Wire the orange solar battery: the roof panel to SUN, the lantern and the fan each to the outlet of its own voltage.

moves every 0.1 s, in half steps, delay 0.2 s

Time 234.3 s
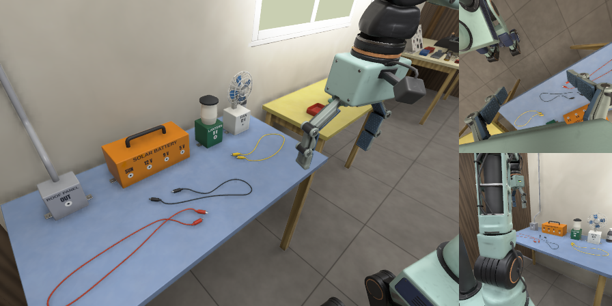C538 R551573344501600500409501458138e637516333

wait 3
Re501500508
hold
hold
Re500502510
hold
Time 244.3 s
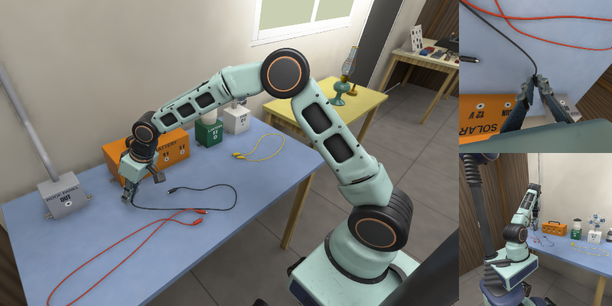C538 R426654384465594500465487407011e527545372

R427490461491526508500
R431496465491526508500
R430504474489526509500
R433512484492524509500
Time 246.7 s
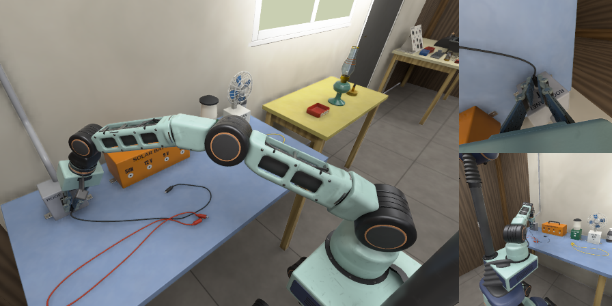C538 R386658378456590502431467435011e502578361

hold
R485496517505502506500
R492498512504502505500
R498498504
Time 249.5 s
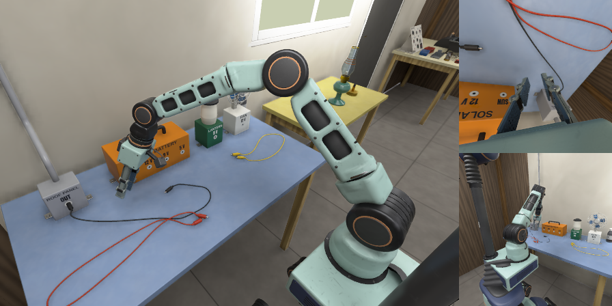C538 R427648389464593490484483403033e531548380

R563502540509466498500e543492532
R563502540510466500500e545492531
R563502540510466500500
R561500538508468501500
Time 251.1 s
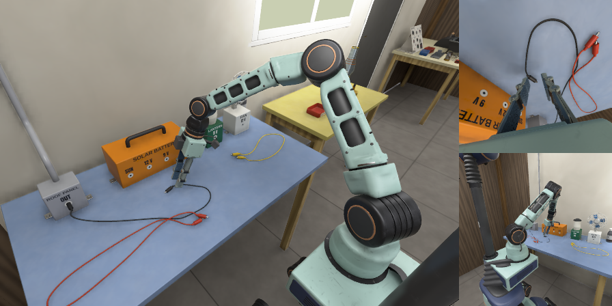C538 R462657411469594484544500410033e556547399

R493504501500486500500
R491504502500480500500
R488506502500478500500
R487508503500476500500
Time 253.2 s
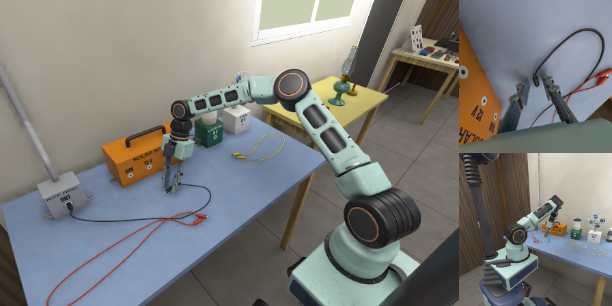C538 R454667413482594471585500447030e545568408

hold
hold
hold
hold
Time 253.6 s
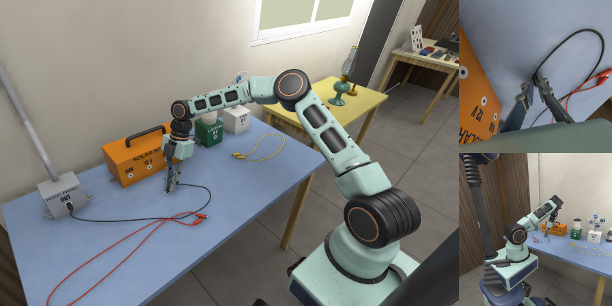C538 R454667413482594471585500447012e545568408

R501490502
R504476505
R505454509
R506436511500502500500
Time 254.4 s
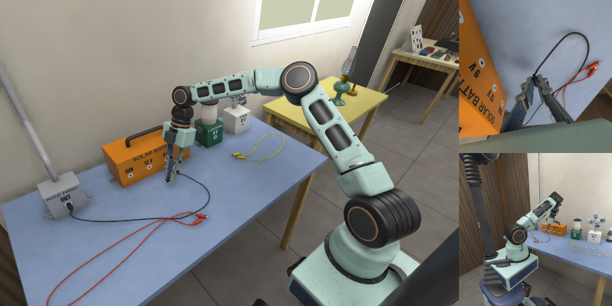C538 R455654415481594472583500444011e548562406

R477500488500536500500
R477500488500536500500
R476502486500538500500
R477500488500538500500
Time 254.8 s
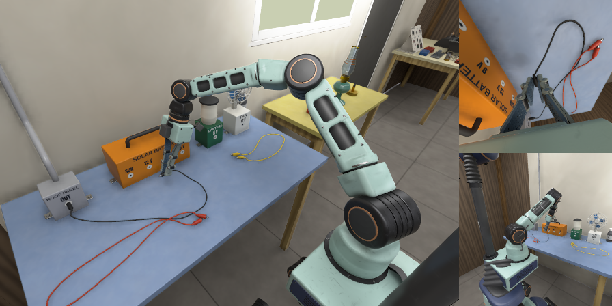C538 R451649414475594477568500427011e548557403

R477498488500536500500
R477500488500536500500
R477500488500536500500
R477500488498538501500
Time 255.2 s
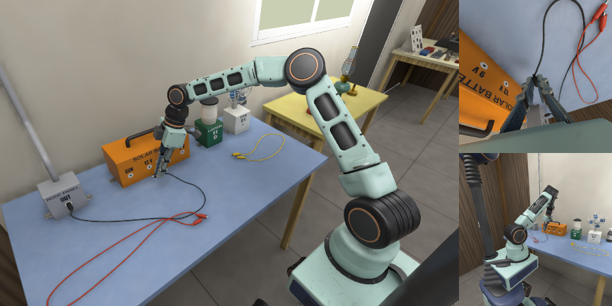C538 R446649411470594484544499410011e546552398

R477498488498538501500
R477500488500536500500
R477500488500536500500
R478500489500536500500
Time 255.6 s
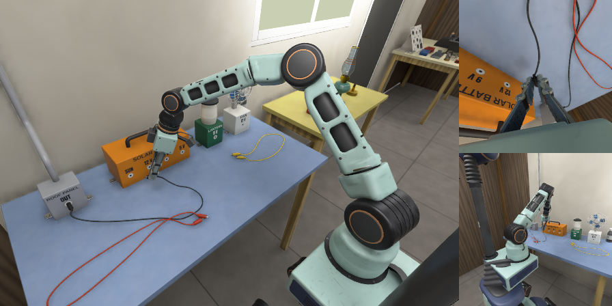C538 R441649408467594493517499402011e542547391

R478500489500536500500
R478502489500536500500
R481504492500536500500
R481506495500534500500
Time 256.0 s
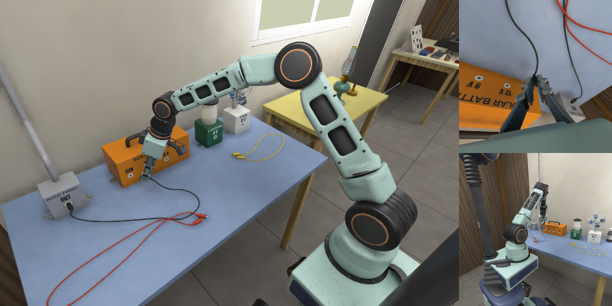C538 R436650406466594502490499400011e537544383

R482510497500532500500
R483512498500532500500
R483512498498530501500
R484514500498530501500
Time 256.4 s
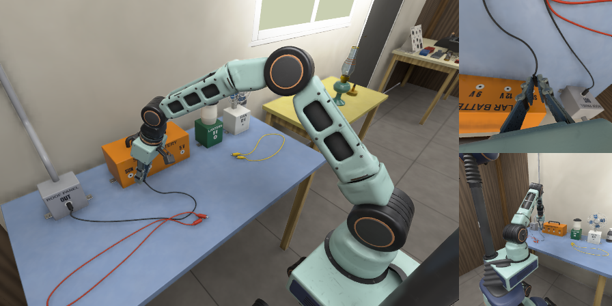C538 R432651404468594511465499406011e530544376

R486516501500530500500
R486514498500528500500
R486512498500528500500
R487510500501526502500
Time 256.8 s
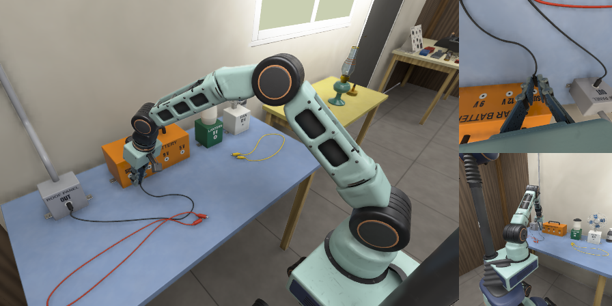C538 R429654404471594517444498417011e524547370

R492510499500518500500
R494506499500510500500
hold
hold
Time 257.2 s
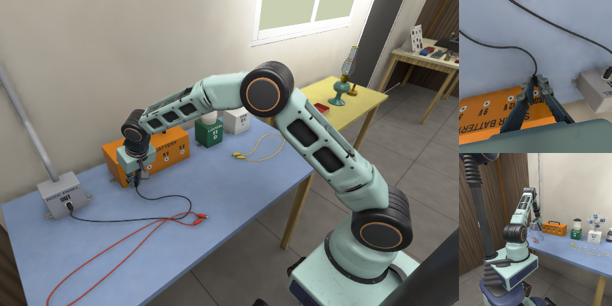C538 R426657404475594522430498429011e519550366

hold
R498500510500502500500
R497500518
R494500528500502500500
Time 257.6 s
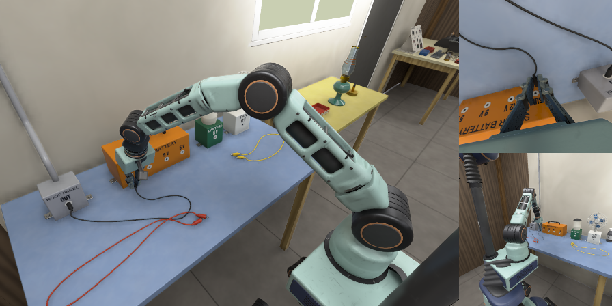C538 R426657404475594523429498430011e518550365

R491500530
R489500524
R488500517501500502500
R486498514
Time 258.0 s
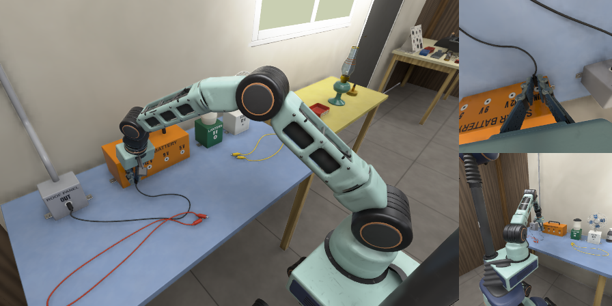C538 R424657409476594523428498431011e517553368

R479496522504500505500
R477496526
R474494528
R474494528506500508500
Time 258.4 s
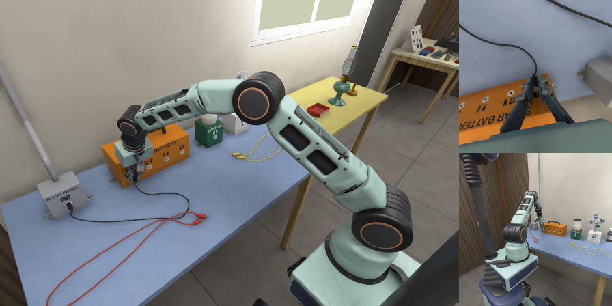C538 R423657411476594523428499431011e516556369

hold
hold
R477494526
hold
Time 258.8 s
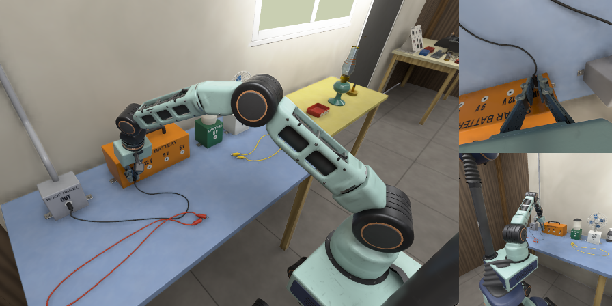C538 R422657412477595522427499431011e515558370

R476494527
R473494530
R471494531508500509500
R471494534
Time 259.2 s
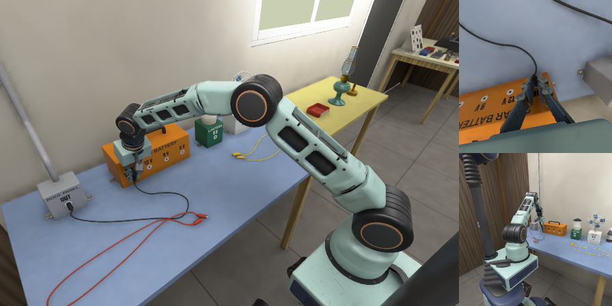C538 R422657412477595522427499431011e515558370

hold
hold
R474494528
R479494525
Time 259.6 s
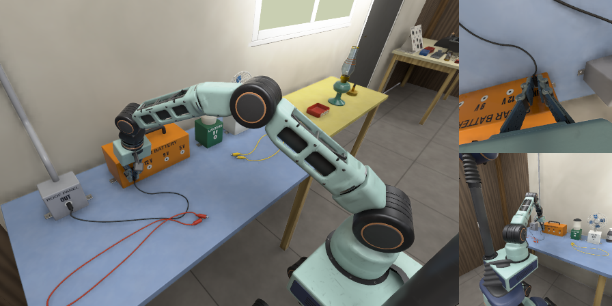C538 R422657412478595522427499431011e514559370

R487496516505500509500
R495498507
R500498503504500505500
R503498500
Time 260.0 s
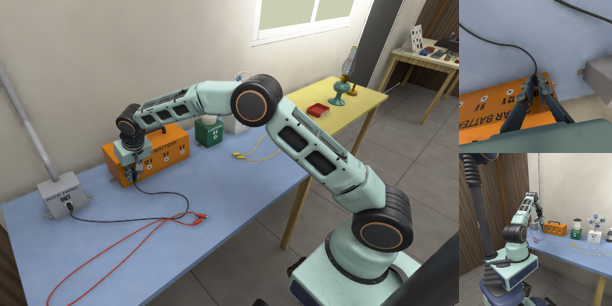C538 R422657412477595522427498431011e515557370

R503498500
R503498500500500500520
hold
hold
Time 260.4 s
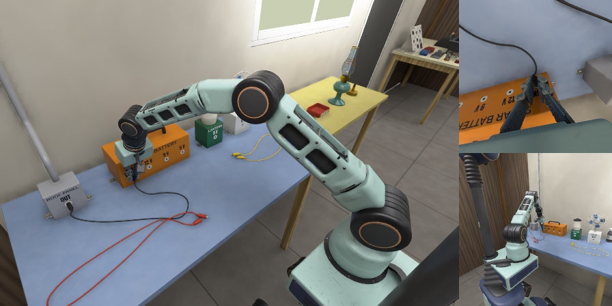C538 R422657412475594523428498431011e516555369

hold
hold
hold
hold
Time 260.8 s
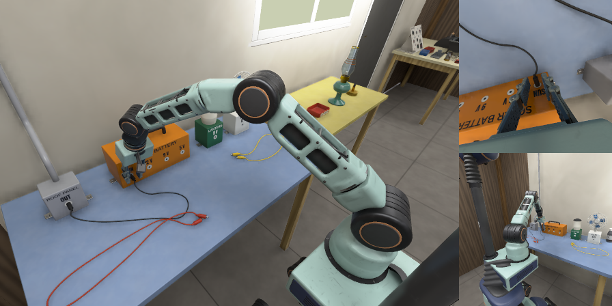C538 R423657412475594523428497431032e516555369

hold
R502490496500500500491
R508478494
R525464496500496500500
R544460501500488500500
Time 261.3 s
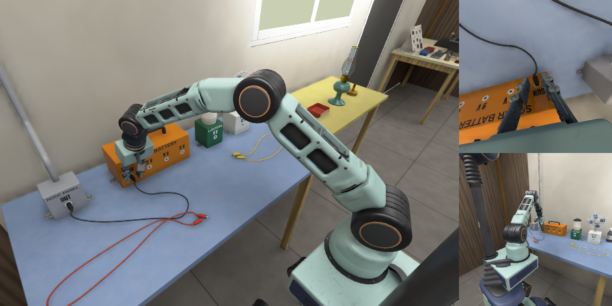C538 R423656412475594523428498431029e517555369

R571466515502478499500
R589482531502472499500
R596492546500468500500e584458550
R594494553499466498500
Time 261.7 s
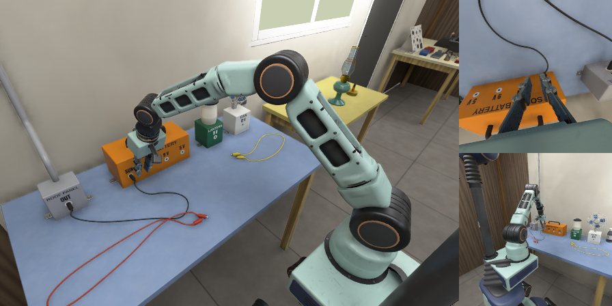C538 R435648413472594521436498423023e526545370

R590498558500464497500
R586500559502466499500
R583502562502466499500
R584502566500466497500
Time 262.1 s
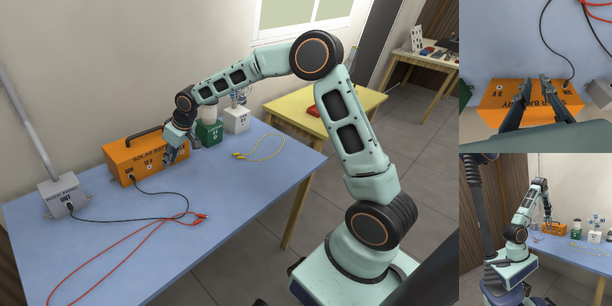C538 R455647425468594513458499409023e544537380

R585502568499466498500
R585502568500464500500
R583502565502464499500
R583502565502466499500
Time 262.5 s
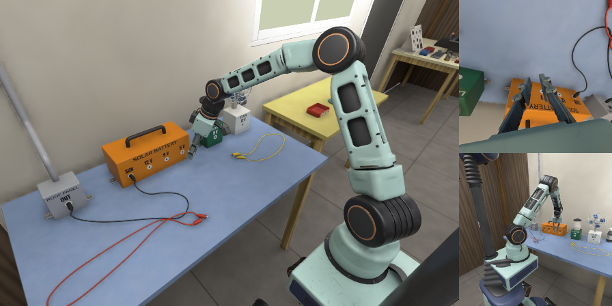C538 R473648439466594505482499402023e560538392

R584502566502466499500
R583502565500466500500e561540544
R583506565500466500500e556544545
R583512565502468499500e546544538
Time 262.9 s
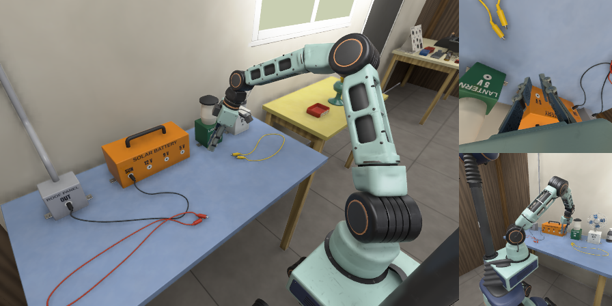C538 R491648453466594497509500400023e574543401

R563528550502476499500
R542544533500486500500
R521542517500494500500
R509528508
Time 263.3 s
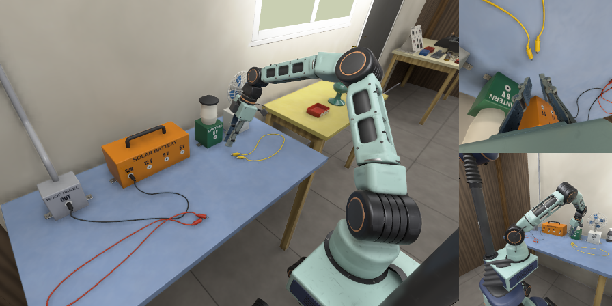C538 R507652465467594490529500404023e584553410

R503514503
hold
hold
R502508499
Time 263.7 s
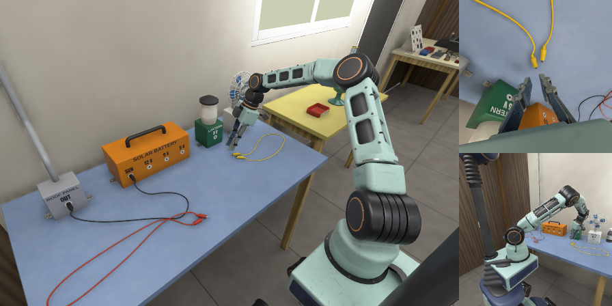C538 R509657467467594489531500405023e585557413

R505520496502502499500
R505534496
R503538497
R503536497
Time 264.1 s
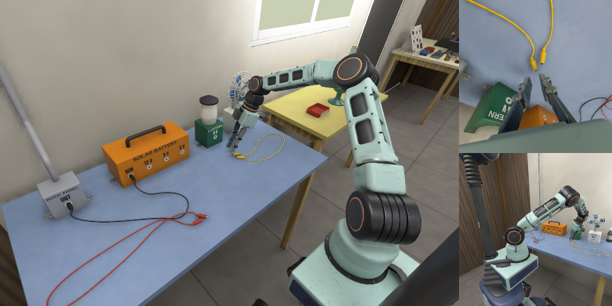C538 R509660466468594490530500405023e585558413

R503526500
R508512504
R515504506
R523500507
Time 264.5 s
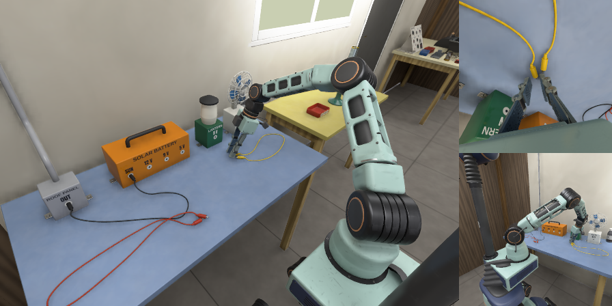C538 R510667466468594490530500405023e585560414

R525500506
R522500505
R519500505
R512500503
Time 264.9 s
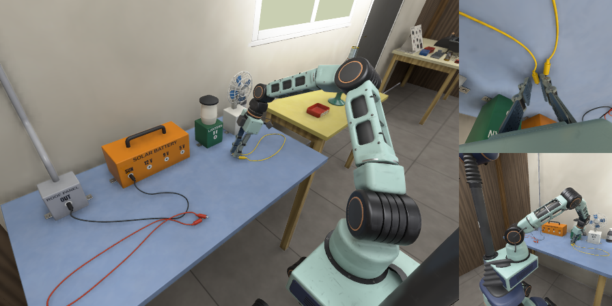C538 R515667467467594490530500405023e588560414

hold
hold
R499500498500500500477
hold
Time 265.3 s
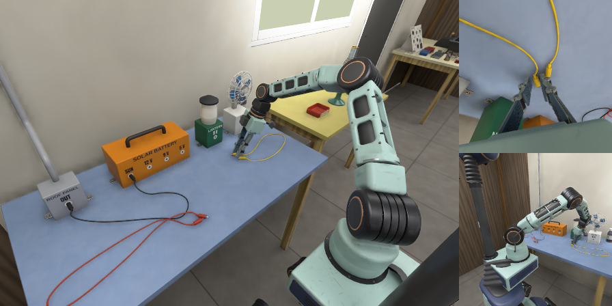C538 R517667468468594490530500404023e589560414

hold
hold
hold
hold
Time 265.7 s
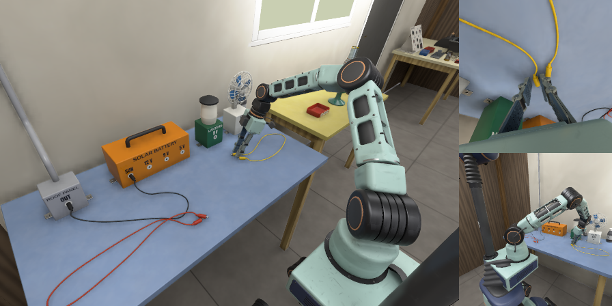C538 R517667468468594490530500404020e589560414

hold
hold
hold
hold
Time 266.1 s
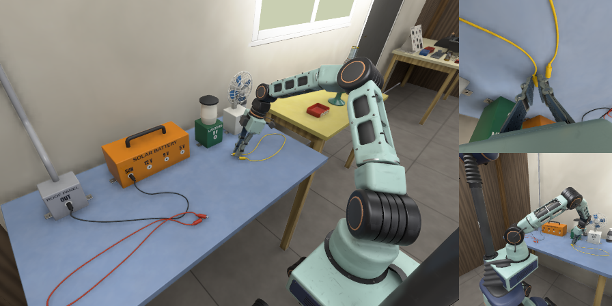C538 R517667468468594490530500404012e589560414

R501490502
R505476503
R511452504
R512436503500502500500
